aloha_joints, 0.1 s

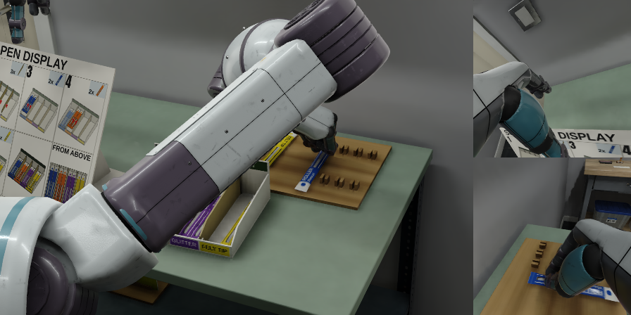R joints -10 132 25 102 71 -81 169, 786 -545 43, 46 -19 -87, -38 -93 0, 0, tips 21 49 153, 25 65 155, 9 54 85. L joints 142 28 -73 96 72 -98 64, 783 6 321, 0 0 -100, -100 0 0, 119, tips 22 14 152, 30 -130 154, 6 -130 154. Torso joints 272. Base. Camera -589 -543 852, 85 10 -52, 9 -99 -5
[2.484, 0.491, -1.277, 1.678, 1.256, -1.711, 1.117, 1.00, 0.022, 0.014, 0.152, 0.030, -0.130, 0.154, 0.006, -0.130, 0.154, -0.178, 2.301, 0.445, 1.781, 1.242, -1.412, 2.955, 0.00, 0.021, 0.049, 0.153, 0.025, 0.065, 0.155, 0.009, 0.054, 0.085, 0.272, 0.000, 0.000, 0.000]

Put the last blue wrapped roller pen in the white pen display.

[2.483, 0.491, -1.277, 1.678, 1.257, -1.711, 1.117, 1.00, 0.022, 0.014, 0.152, 0.030, -0.130, 0.154, 0.006, -0.130, 0.154, -0.187, 2.303, 0.445, 1.778, 1.238, -1.407, 2.960, 0.00, 0.021, 0.052, 0.152, 0.025, 0.062, 0.154, 0.009, 0.055, 0.086, 0.272, 0.000, 0.000, 0.000]
